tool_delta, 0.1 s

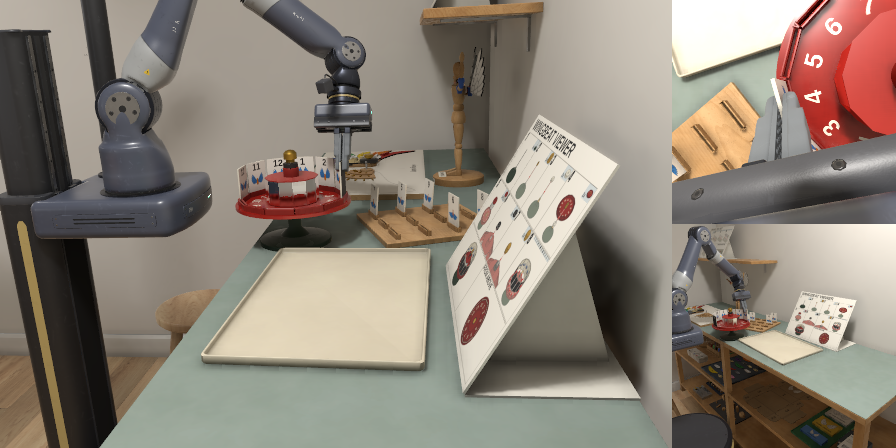R 0 240 1246, -7 91 -41, -98 0 17, 2. Base. Camera 398, -1 28 96, 100 5 0

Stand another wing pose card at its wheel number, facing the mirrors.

R498500506500500500498 B500500500
